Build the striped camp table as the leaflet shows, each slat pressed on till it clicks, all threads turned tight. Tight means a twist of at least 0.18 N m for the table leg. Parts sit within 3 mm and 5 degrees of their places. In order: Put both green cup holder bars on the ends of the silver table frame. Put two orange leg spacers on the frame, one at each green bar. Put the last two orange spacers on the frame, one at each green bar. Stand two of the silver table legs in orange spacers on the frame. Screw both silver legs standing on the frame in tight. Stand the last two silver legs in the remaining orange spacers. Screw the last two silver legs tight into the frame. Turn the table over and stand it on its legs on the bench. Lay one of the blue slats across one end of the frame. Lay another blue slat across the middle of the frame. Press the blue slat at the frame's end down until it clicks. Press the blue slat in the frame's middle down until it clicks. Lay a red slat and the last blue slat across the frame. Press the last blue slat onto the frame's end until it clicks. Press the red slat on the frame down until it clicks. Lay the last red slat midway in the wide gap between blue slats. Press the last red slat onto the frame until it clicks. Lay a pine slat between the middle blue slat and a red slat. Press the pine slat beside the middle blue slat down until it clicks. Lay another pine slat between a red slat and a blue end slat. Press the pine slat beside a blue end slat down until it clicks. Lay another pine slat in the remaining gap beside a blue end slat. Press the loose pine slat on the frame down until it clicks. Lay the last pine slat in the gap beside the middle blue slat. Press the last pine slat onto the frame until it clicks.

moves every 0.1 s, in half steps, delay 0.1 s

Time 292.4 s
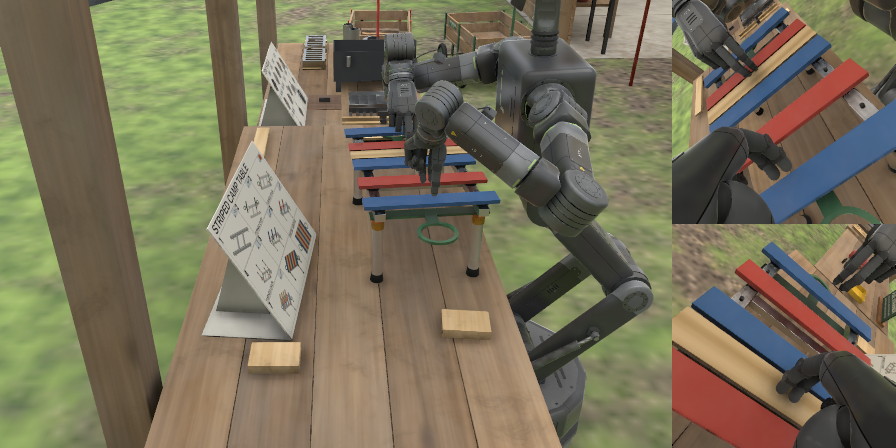C530 R542667652499600509508509401061t515510624i524586626m506586626r490540566l478539559e543663734 L546663571501599490508490401058t515490624i524417625m506416625r490460566l478461560e604649523

R515468619496504500500i499497499
R516492636497504498500
R515508638497502498500m500499500
R515522638496502500500
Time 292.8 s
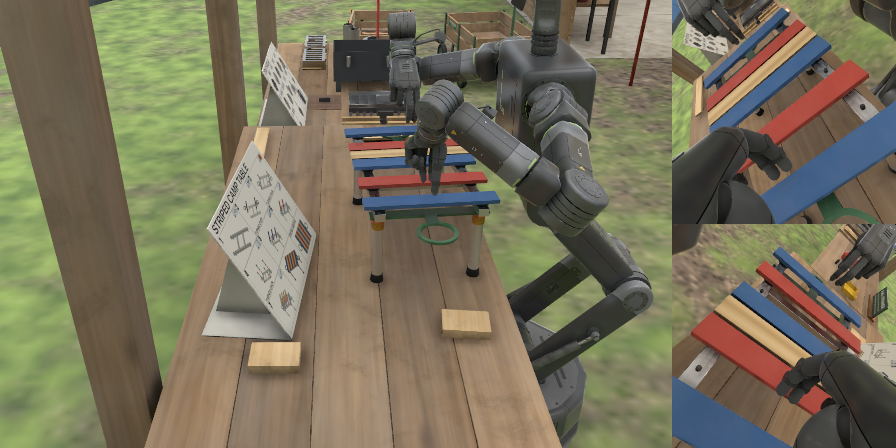C530 R544662677499600506505506400058t515510624i524583625m506584625r490540566l478539559e550661753 L546662572500599490508490401058t515490624i524417625m506416625r490460566l478461560e604649523

R515532638496504500500
R516540636497504498500
R515550631497502498500
R514564621496502500500
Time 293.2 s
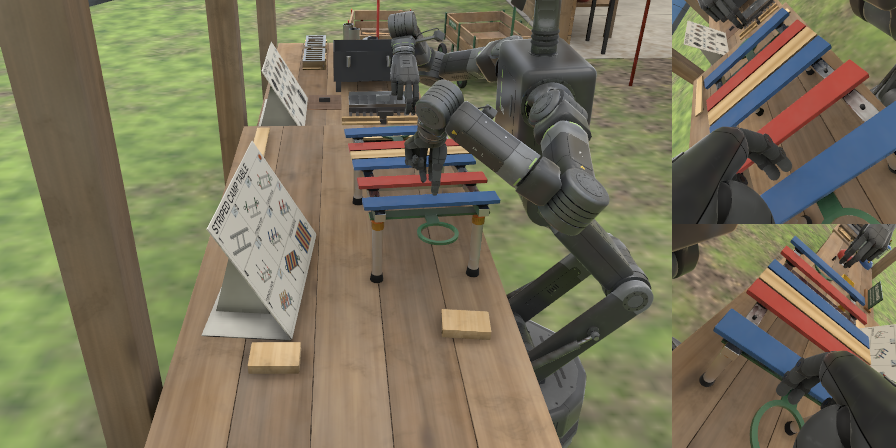C530 R548669706499600502503502400058t515510624i524583625m506584626r490540566l478539559e574666778 L546662572500599490508490401058t515490624i524417625m506416625r490460566l478461560e604649523

R512572604496504500500e647452570
R510588591497504498500e635402561
R507604580498502499500e605380542 Le500496500
R505614563497502501500e559412518 L498500499
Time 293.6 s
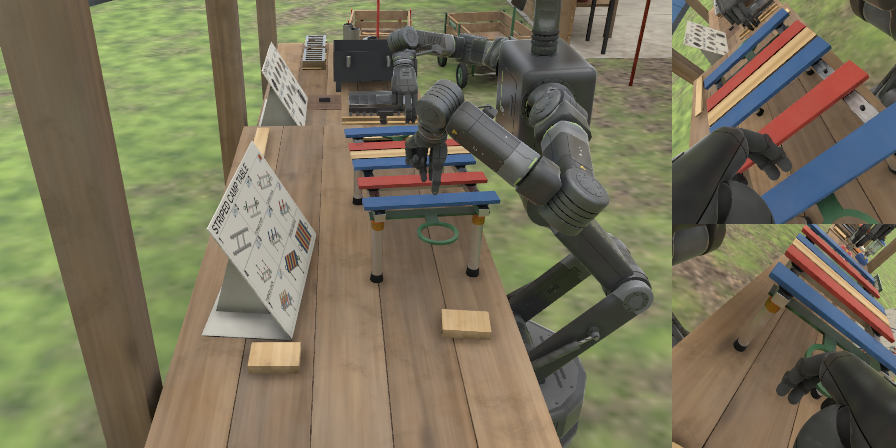C530 R550687728500600498500498400058t515510624i524583625m506584626r490540566l478539559e606655794 L546662572500599490508490401058t515490624i524417625m506416625r490460566l478461560e604649523

R503618543 Le500496500
R501614526
R500598516
R502574508
